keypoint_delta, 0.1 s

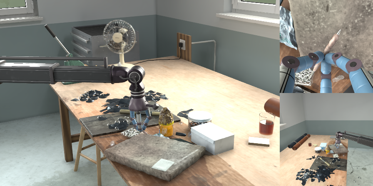R -19 674 1512, 4 100 -1, -90 3 -44, 2, tips 0 -13 147, 5 3 147, -7 3 147. Camera 1520, -1 32 95, 100 3 0

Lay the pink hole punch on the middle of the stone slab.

R525500442499500496506500502t500505498i492496495m507496496
